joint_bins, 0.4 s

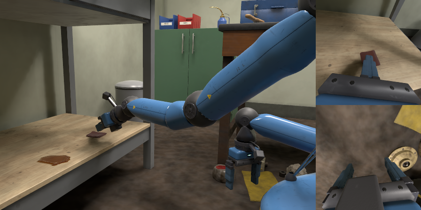R joints -41 18 85 0 -103 41, 432 90 157, 0 0 -100, 0 -100 0, 94. L joints 20 44 44 -16 -30 -162, 811 509 290, 76 42 -51, 48 -88 0, 0. Torso joints 16. Camera -259 665 590, 92 -35 -19, -36 -93 1

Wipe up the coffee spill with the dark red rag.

128 128 127 128 128 128 255 128 150 64 95 165 166 1 128
